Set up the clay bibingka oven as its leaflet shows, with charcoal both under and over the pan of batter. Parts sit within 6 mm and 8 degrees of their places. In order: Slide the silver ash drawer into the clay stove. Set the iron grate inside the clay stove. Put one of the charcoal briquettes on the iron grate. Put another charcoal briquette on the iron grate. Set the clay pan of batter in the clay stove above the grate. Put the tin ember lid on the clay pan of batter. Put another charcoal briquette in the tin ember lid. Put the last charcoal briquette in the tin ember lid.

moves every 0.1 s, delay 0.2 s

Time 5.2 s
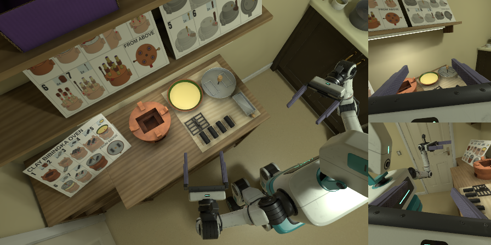C572 R628716332432527431444542571128e714759359 L519707289496510599600500504128e527776215

hold
R500497500 L500497500
R500491500e500491500 L500491500e500491500
R500483500e500483500 L500483500e501483500
R500477500e500478500 L500477500e500477500
R500475500e499476501 L500475500e498475499
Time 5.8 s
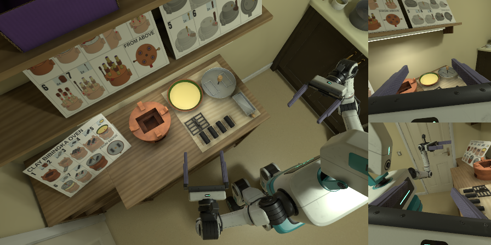C572 R628713332432527431444542571128e713757359 L519704289496510599600499504128e526774215

R500477500e499477501 L500476500e498476499
R500480500e500480500 L500479500e500479500
R500482500e501482499 L500483500e502483501
R500488500e502487498 L500489500e504489502
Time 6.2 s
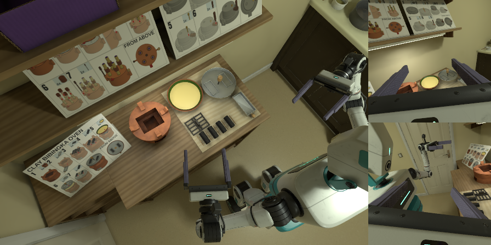C572 R628702332432527431444542571128e713746360 L519693289496510599600500504128e526763215

hold
hold
hold
hold
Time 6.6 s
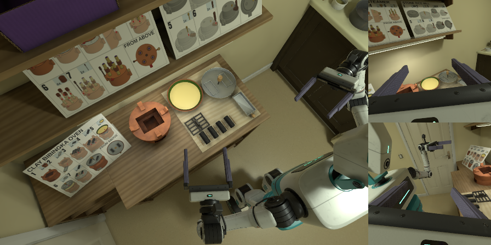C572 R628698332432527431444542571128e714741359 L519690289496510599600500504128e527758215

hold
R504503502501502500460 L501506508499499500464
R509507506502504499460 L501513518497498500500
R516512511503506498460 L502521529494497500500
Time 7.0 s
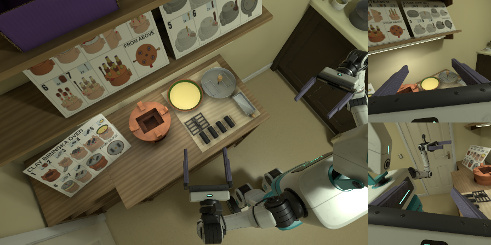C572 R629699332432527432445542572128e715741359 L519691290495510599600500505128e527758215

R521516515504508498500 L503528537493496499500
R525519517505510497460 L503531541492495499500
R527520518505511496460 L503532543492494499500
R528521519506511496460 L503532543492494499500
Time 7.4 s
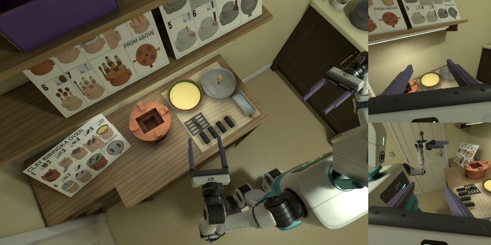C572 R637705339425533443456539581088e728743354 L520702306490521597599499511092e528758213

R528521520506511496460 L503532543492495499500
R528520519505511496500 L503531542492495499500
R526520518504510495461 L503529540493495499500
R520515513503507496500 L502522529495497499500e487460499
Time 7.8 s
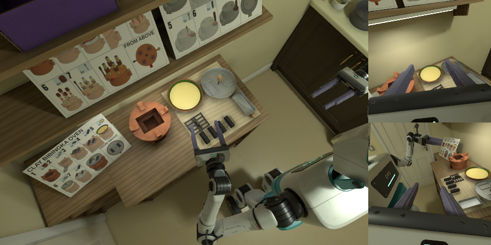C572 R650715348418541461474533590048e744743344 L521717325482533593598499519092e523748211

R512509508502505498500 L501514518497498499500e491463495
R508506506502504498500 L502510513498498500500e493458493
R508506506502503498500 L499509511498498500500e495467497
R509506506501503498500 L499508511498498499500
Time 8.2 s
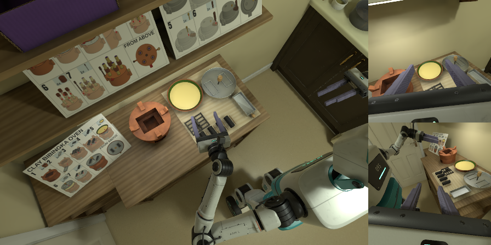C572 R656720352416546470484531594032e751743338 L522724335479539589597500523092e518729209

R508506506501503498500 L500509512498499499500e496511520
R510508507502504498500 L503512515497499499500e496523528
R519514512503507497500 L512522521495497498500e499534549
R527519518503510496500 L524530525493495498500e503537562
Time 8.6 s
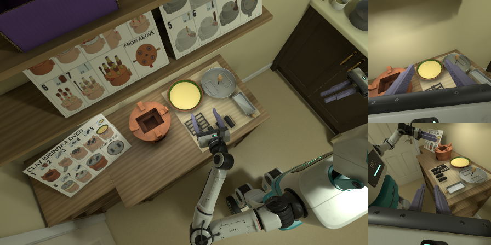C572 R660722355416549475488529595026e753743336 L522728340478542588597500525092e516729213

R530521520504511495500 L534533522492494498500e507530561
R529521519504512495500 L539532516492494498500
R529521519504512494500 L541531513492495498500
R530521519503511494500 L541532513492495497500
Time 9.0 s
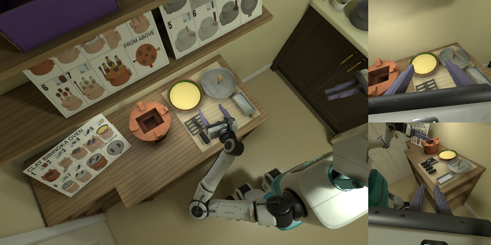C572 R673731364417555493507523597026e757750327 L536743350472554580594499533092e518746243

R531521520503511494500 L541532513492495497500
R531521520503512493500e507505483 L541532513492495497500e518501543
R530521519503512493500e507503482 L541532513492495497500e513488540
R530520519503511493500e504505485 L541531513493495496500e515484538
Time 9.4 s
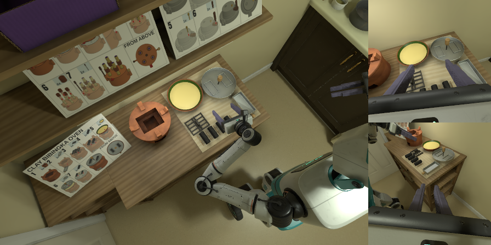C572 R686741373422562511527517595026e759755320 L554758357469564570591500541092e527751265

R531520519503511494500e506502483 L542532513493496496500e518484537
R531521519502512494500e507502483 L541532512492496496500e521483537
R531520519502512494500 L542531512492495496500e524484536
R530519518502511493500 L542531513493495495500e527482534
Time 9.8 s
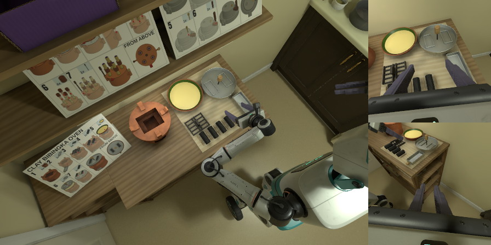C572 R698749381430567525542511590026e760757314 L570770362467572561588500547092e532745278

R527518516501510494500 L541530513493496495500e528481531
R524515514501509495500 L538529511493496495500e530486527
R520512511501507496500 L533525509494497496500e528495520
R515510509501506497500 L527519508496498497500
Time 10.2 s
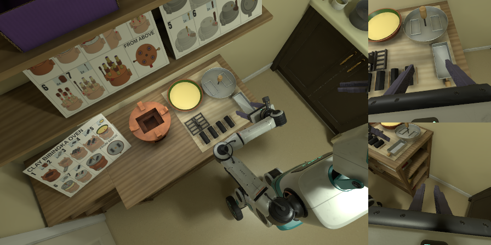C572 R711757388441572537557504582026e761759309 L589784368468580550584500554092e544737294

R510507506501504497500 L519513505497498497500
R507504504500503498500 L512509503
L506504502
hold
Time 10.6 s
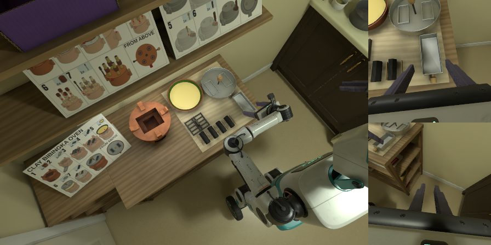C572 R717761392448574542563500578026e761760307 L599792371469585543582500558092e556737301

hold
L499501500
L497507504
L494513507499501500500
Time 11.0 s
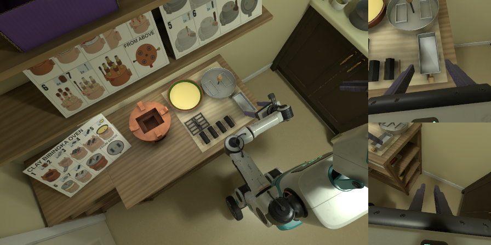C572 R718761392448574542564501577026e761760307 L600792372470585544582500557092e557738302

L493517510
L492519511500501499500
L494516508
L496510505500501500500
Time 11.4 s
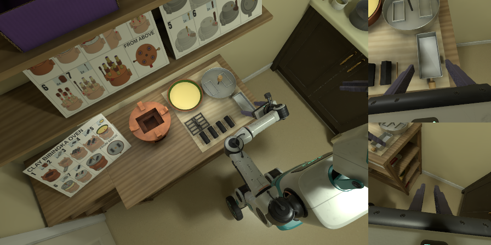C572 R718761392448574542564501577026e761760307 L598798375470585543583500556092e557739301

L499505503
hold
hold
hold
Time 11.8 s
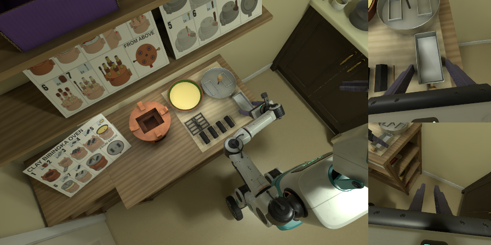C572 R718761392448574542564501577026e761760307 L596802377471585543583500556092e557741301

L499500500500500500460
L499500500500500500460
L500500500500500500460
L501499500500500500460
L500500500500500500490
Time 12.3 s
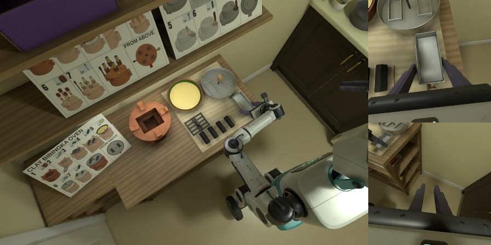C572 R718761392448574542564501577026e761760307 L596802377471585543583500555068e557741300

L500500500500500500490
L500494500500500500490
L500484500
L495474497
L486469491
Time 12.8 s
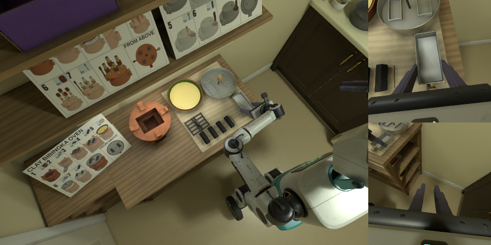C572 R718761392448574542564501577026e761760307 L596802377471585543583500555067e557741301

L474474483
L462487475500500500500
R500500500 L455497471
L454500470
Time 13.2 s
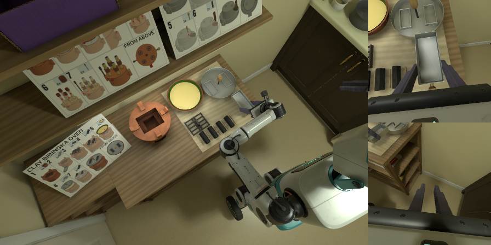C572 R718761392448574542564501577026e761760307 L588789371471585544583500555067e544736294

L455500470
L454499470
L454499470
L454499470500501500500e471490452
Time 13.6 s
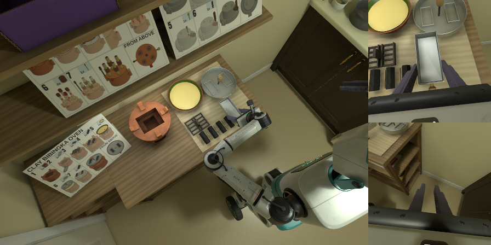C572 R718761392448574542564501577026e761760307 L567789358472585544584499555067e527735277

L454499470
L455499470
L455500470
L454500470
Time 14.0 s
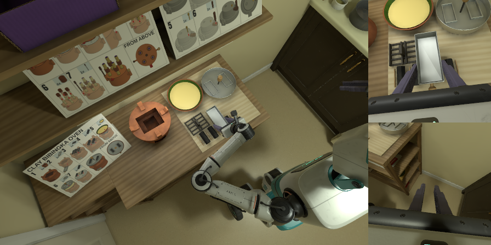C572 R718761392448574542564501577026e761760307 L547788344472585545584499554067e516731253

L454500470
L455501470
L455502471
L454505471499500501500
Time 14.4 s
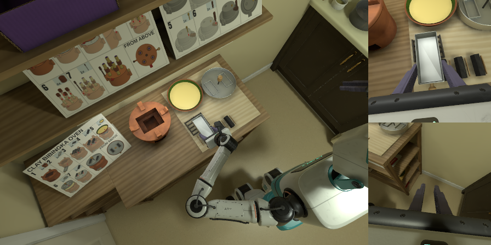C572 R718761392448574542564501577026e761760307 L527788330472585544584499554067e513727229

L454509471
L455513472
L456515473
L456515475
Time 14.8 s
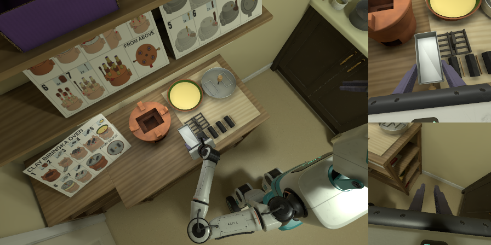C572 R718761392448574542564501577026e761760307 L509791318472585544584500554067e515723215

L459514478
L466512481
L474508485
L482505490
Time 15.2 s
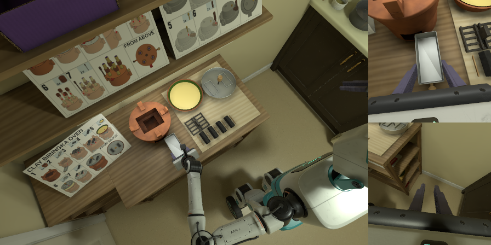C572 R718761392448574542564501577026e761760307 L488798306472585544584500554067e519719205

L490503494
L496501498
hold
L501500500501500500500
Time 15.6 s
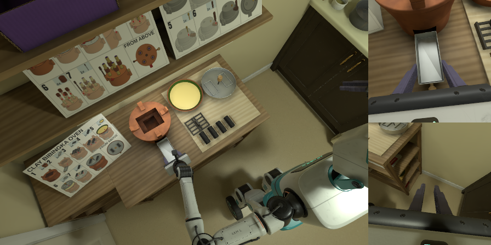C572 R718761392448574542564501577026e761760307 L481801302472585544584500554067e519719204

hold
L500500500
L498499504
L495499510500501500500
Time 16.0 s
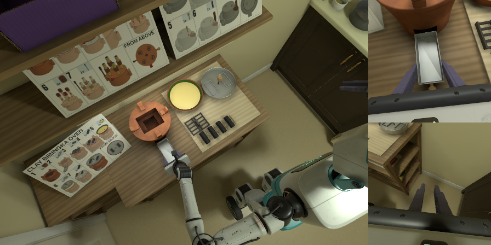C572 R718761392448574542564501577026e761760307 L481801302472585544584500554067e519718204

L492499515500501501500
L490499518
L488500520
L486500523e493507523
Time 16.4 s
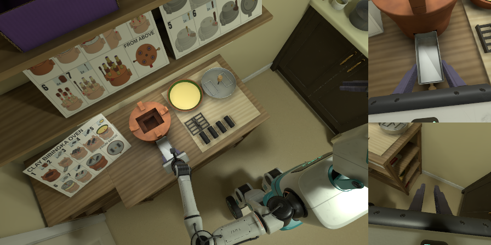C572 R718761392448574542564501577026e761760307 L478801307472585544585500553067e517721209

L484500525e494506525
L485500525
L488501520
L490500515
